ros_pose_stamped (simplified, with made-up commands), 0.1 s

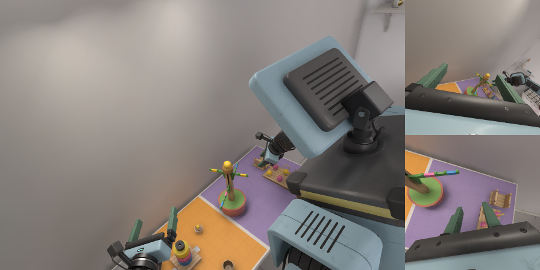R 463 -122 192, 55 0 -83, 40 -88 27, 44. L 428 420 397, 70 -71 -7, -65 -68 34, 110. Base. Camera -16 535 951, 65 -49 -58, -68 -72 -16
right_pose: {position: {x: 0.4630, y: -0.1221, z: 0.1921}, orientation: {x: 0.927, y: 0.237, z: 0.281, w: 0.072}}
right_gripper: {position: 0.0443}
left_pose: {position: {x: 0.4275, y: 0.4196, z: 0.3967}, orientation: {x: 0.712, y: -0.162, z: 0.576, w: 0.368}}
left_gripper: {position: 0.1100}
base: {forward: 0.0000, left: 0.0000, turn_left: 0.000}

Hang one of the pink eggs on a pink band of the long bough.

right_pose: {position: {x: 0.4580, y: -0.1687, z: 0.1606}, orientation: {x: 0.927, y: 0.239, z: 0.263, w: 0.118}}
left_pose: {position: {x: 0.4276, y: 0.4195, z: 0.3967}, orientation: {x: 0.712, y: -0.162, z: 0.576, w: 0.368}}
base: {forward: -0.0001, left: -0.0001, turn_left: 0.000}
